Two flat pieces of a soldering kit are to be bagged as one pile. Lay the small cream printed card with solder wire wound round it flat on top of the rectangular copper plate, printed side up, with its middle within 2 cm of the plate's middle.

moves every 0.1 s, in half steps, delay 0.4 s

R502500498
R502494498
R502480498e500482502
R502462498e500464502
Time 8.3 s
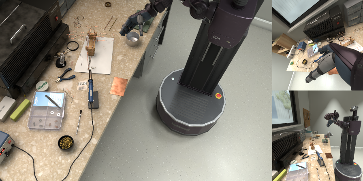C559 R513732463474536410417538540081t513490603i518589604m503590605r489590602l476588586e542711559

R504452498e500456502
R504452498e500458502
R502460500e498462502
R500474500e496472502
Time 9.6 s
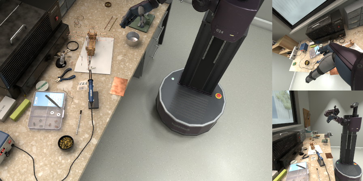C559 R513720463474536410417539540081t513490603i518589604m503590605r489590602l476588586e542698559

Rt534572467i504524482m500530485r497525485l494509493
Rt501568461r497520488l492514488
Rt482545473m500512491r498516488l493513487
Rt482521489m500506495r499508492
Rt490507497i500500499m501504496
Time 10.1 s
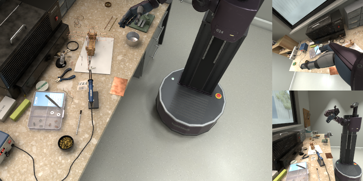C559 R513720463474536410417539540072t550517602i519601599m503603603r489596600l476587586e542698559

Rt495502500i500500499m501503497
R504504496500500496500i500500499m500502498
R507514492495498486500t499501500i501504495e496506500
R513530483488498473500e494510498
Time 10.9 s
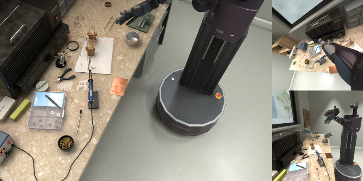C559 R513720463475536410417541539023t547587563i522616587m504629586r485621582l467601574e541699559

R553558457459520388500t501500500e479532491
R551546455456530376500e477538491
R541536455455540365500e477542491
R521526455457552354500t501500500e477546489
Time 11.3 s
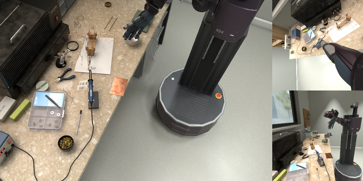C559 R518731458488528405439573530023t546587563i522618585m503629586r485621582l467601574e539702557

R495522458459562350500e479546489
R470528464462572346500t501500500i500499500
R442542476466580346500i500502497
R423562489473586351500i500503496
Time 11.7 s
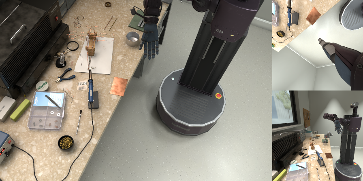C559 R529741449485508401518598505023t546587563i522618585m503629586r485621582l467601574e534709555

R412586505477592359500t499500500
R411608524484596369500
R420626541489600380500
R436638558494598396500
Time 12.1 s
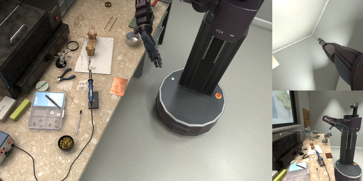C559 R522749441446521419584513448023t547587563i522617586m503629586r485621582l467602574e530719553

R456636569498592412500l499502497
R475628576503584426500
R491610573508574441500i500499500
R502590566509562455500i500502497
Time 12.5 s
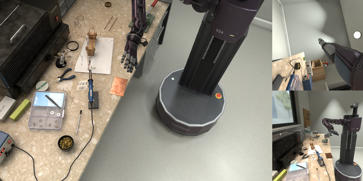C559 R504772447446570453510450414024t546587563i522618585m503629586r485621582l467602574e527729550

R507570554510548467500l500502498
R508546538509532479500
R505522520505516490500l500502498
R504508508l500501498
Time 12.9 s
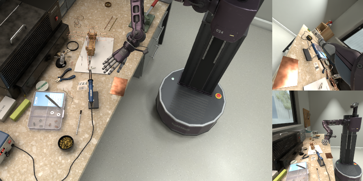C559 R498799462473594480435467432023t546587563i522618585m503629586r485621582l466602573e526736548

hold
hold
Rl500501499
Rl500501499
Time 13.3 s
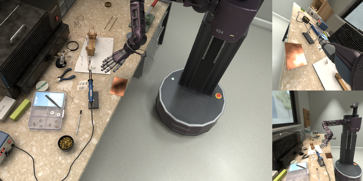C559 R499810471486599490415483450024t546587563i522618585m503629586r485621582l466604571e526740548

hold
R502498498l499501498
hold
hold
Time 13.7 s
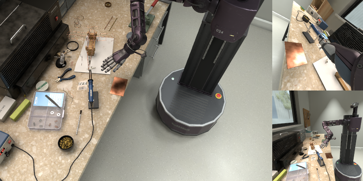C559 R500811472486599491415484450024t546587563i522618585m503629586r485621582l467603572e526740548

R496518496498502504500l500501499
R488540495495502508500i500499500l500501499
R475562492493500514500i501502497
R463576488491500517500l500501498e505566480
R457568487493500512500
R453550483495500508500i500503496
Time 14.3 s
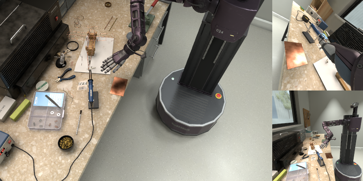C559 R499813471484598490415482451024t546587563i522618585m503629586r485621582l466603572e526741547

R459534487l500501499
R467522488l500501499
R477512491
R486506495l500501498
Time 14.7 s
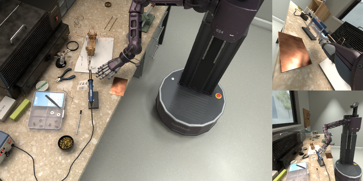C559 R490827468476596485417472452024t546587563i523618585m503629586r485621582l467603572e527753544

hold
hold
Rl500501499
hold
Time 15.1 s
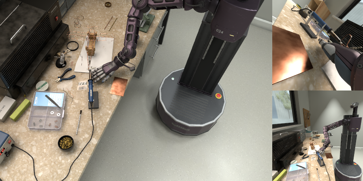C559 R484831466475595484417470452024t546587563i522618585m503629586r485621582l467604571e528760540

Ri500499500
R492500497i500502497l499501498
R475502490
R463504484
R457504485500500502500l500501499
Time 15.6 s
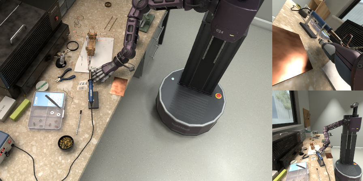C559 R483832466475595484417470453024t546587563i522618584m503629586r485621582l467604572e528760540

R461508486l500501499
R467510488
R477514491l500501498
R490516497
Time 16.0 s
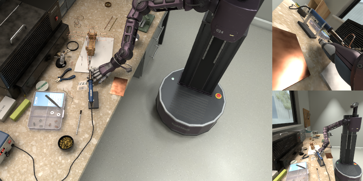C559 R479832464475595484417470452024t546587563i522618585m503629586r485621582l466603572e528762537

R504516500
R512512501l500501499
R526508500i501502497l500501499
R540506501i501501498
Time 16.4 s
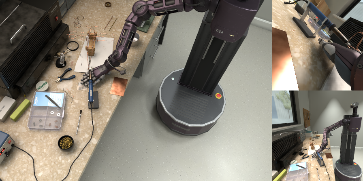C559 R471835462474595484417470452024t546587563i522618585m503629586r485621582l466604571e529766532

R556504502502498496500m501497503l500501498
R566500502504498494500i501500498m501497504r500499502
R574498501505500492500i501500498m501496504
R574498503507500490500i502500498m501496505l499501499
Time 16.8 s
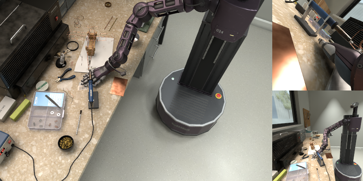C559 R473837462473595484418469453026t546587563i522620582m503631583r485622581l467604571e530768532

R568498504507500490500i502500498m501496505r500498502
R558500502505498490500i502500498r500498502
R542500501503498492500i501500497m501495505l500501499
R528502500i501501496m501496505r499499501
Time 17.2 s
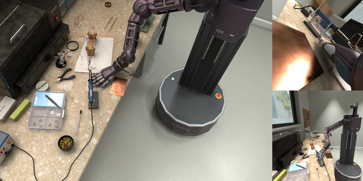C559 R485836462475596485417471452026t546587563i522621581m503631583r485623581l467603572e530766537

R516496501504500496500i500500498m501495506e496490498
R510480501i499500501m501494507e492478500
R504462502498504494500i499501501m501495506r500499501
R502450502487512489500i499499502m500497503
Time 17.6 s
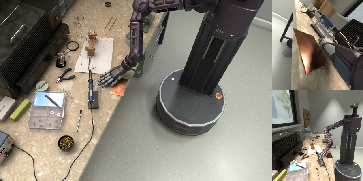C559 R496835463480597488416477451026t546587563i523621581m503631583r485622582l466604571e529764539

R500442502481520483500m500502498r501501499
R500442502479522481500m499503496
R500450502481520485500
R502462502487514489500
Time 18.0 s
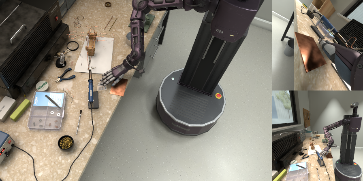C559 R498831463482598488415479452024t546587563i523622580m504626589r485621583l466605570e528760539

R502476500492508493500
R502490498496504496500
R502498500
hold
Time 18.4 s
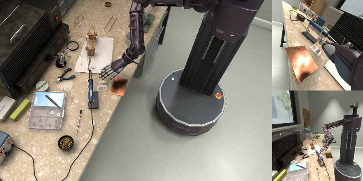C559 R498820463491597476407483468024t546587563i522620581m504628586r485622582l466605570e527752543

hold
hold
hold
Rt503499501i500499502m500499501
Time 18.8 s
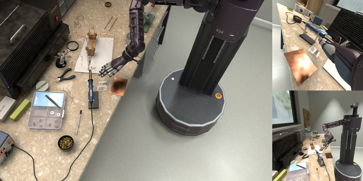C559 R498817463493596473405486472025t546587563i522620581m503629586r485622582l466605570e527750544

Rt516484510i497492509m500484513r500492507l500499501
Rt518460525i493481517m500439518r501462520l502482514
Rt499437537i492478517m501415490r504426505l509448514
Rt463425532i494477513m502433465r506425468l515433488
Rt451441517m502471464r505455459l512452467
Rt466464502l510483468
Rm500498494
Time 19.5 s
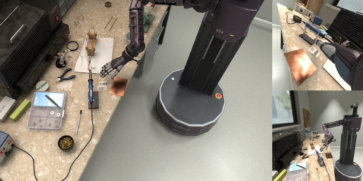C559 R498817463493596473405486472024t561571573i519612591m503604602r486608593l467599576e527750544

Rt493494498m500499495r500499495l501500495
Rt495498499r500500495
hold
hold
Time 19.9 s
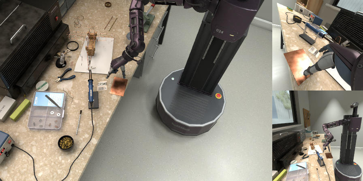C559 R498817463493596473405486472055t520496605i513590603m505537567r492534561l482533555e527750544

hold
hold
hold
hold
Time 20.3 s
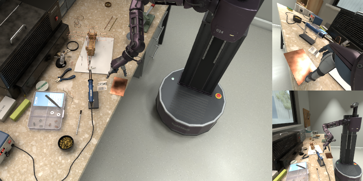C559 R498817463493596473405486472060t513490603i513589603m505536562r492534555l482533550e527750544

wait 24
R500500498t500502501i500498501
R492504493498504498500t500508500i499489498
R481508487494508494500t500514495i500484491
R473512480492512493500t500514492i500488493
R466514476489514491500t500513498i501492500m500500499r500500499l500500499
R464514474487514491500t500500498i500500497m500501500r500500501
R464516476487514491500t500501497i500500499r500500501
R467514478487514491500t500511496i501489497m500500499r500500499l500500499
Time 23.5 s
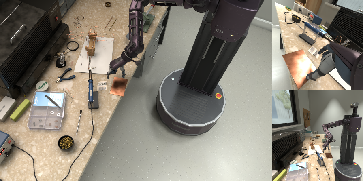C559 R496818462494596471404487475045t513498603i512576602m505536562r492534555l482533550e527752543

R469514478487514491500t500498497i500501498m500500501r500500499l500500501
R471512480487514491500t500501501i500497499m500499500l501500500
R475510484490512493500t501509499i501491497m500500498r500500498l500500498
R481508487494510496500t499497498i499504499m500500501r500500501l500500501
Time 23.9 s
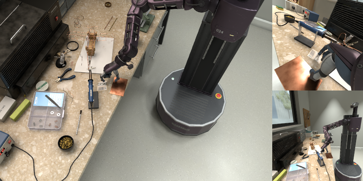C559 R489821457498593465402492484034t513507599i513571597m505537562r492534556l482533550e527758538

R487506491494506498500m500500501r500500501l500500501
R492504495496504498500
R496502496
Ri500501500
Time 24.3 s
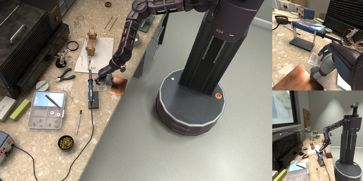C559 R482824452501590456400498495025t513512597i513564595m505536561r492534554l482533549e528764533

R502498500500502500500
hold
R502498500
hold
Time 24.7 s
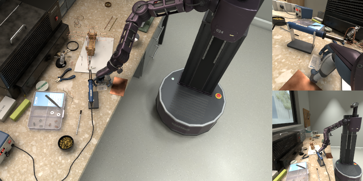C559 R480825451501588453400500499035t512506594i512572595m505536562r492534555l482533550e529766531

R502500500500498500500
R502504500
R500506500498498500500
R502510500
R502510500
